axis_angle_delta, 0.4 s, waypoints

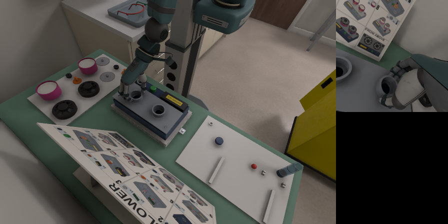R -55 -497 93, 7 -4 -100, -36 -93 1, 42, tips 15 18 124, 24 75 125, 7 75 126. Base. Camera 242 -794 563, -26 52 -81, 84 53 6

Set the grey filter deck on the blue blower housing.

position: 0.1 0.0 -0.1; rotation: 0.74 0.30 0.60 0.6; gripper: 2.7; thumb: 0.3 3.3 -0.9; index: -0.2 -1.7 -0.4; middle: 0.0 -1.5 -0.4
base: 0.0 0.0 0.0
